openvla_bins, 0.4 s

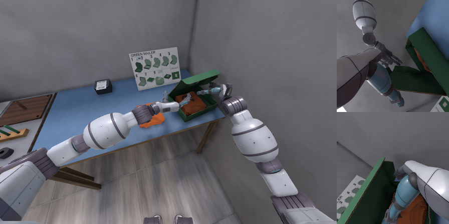R 252 -162 747, -67 -31 67, 73 -42 54, 119, tips 16 -32 144, 30 129 154, 6 126 154. L 50 -103 691, 32 -72 62, -95 -25 20, 119, tips 22 14 152, 30 -129 154, 6 -130 154. Base. Head 0 50. Camera 1457, 0 -64 -77

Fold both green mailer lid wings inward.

138 125 132 140 140 139 254 128 128 128 128 128 128 128 128 128 123 128 123 128 114 112 255 128 128 128 128 128 128 128 128 128 128 128 128 128 128
